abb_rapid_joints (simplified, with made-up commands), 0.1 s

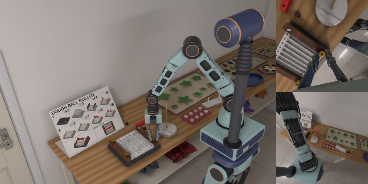R joints -41 32 2 119 -1 29 -95, 342 283 84, 0 1 -100, -67 -74 -1, 24. Torso joints 448. Base. Camera -659 1147 1210, 68 -52 -52, -64 -77 -6
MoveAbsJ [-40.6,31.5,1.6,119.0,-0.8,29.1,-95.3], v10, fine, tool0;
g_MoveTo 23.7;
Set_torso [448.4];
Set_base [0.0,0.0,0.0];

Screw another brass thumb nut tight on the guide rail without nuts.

MoveAbsJ [-47.2,31.7,-6.0,118.9,6.8,29.1,-73.3], v400, fine, tool0;
g_MoveTo 12.8;
Set_base [0.0,0.1,0.0];
